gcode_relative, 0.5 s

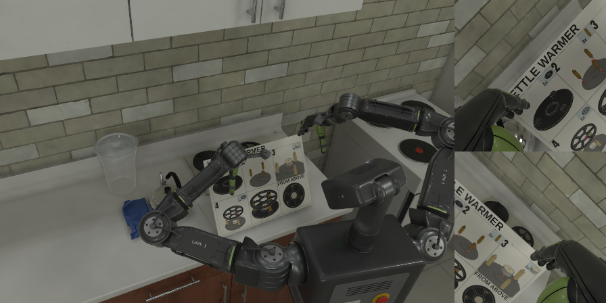R 493 -66 353, -1 -1 -100, 94 35 -2, 96, tips 15 -12 123, 21 106 124, 4 106 125, -13 107 122, -28 104 102. L 431 243 276, 0 0 -100, -100 0 0, 96, tips 15 12 123, 21 -106 124, 4 -106 125, -13 -107 122, -28 -104 102. Base. Camera -532 499 1206, 75 -19 -63, -21 -98 5

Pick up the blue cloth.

T1 G91 G1 X0.2 Y-1.8 Z-0.2 A0.1 B-0.1 C0.0 S96.0
T2 G91 G1 X0.1 Y-1.8 Z0.7
M100 (base) 34.3 24.5 8.3
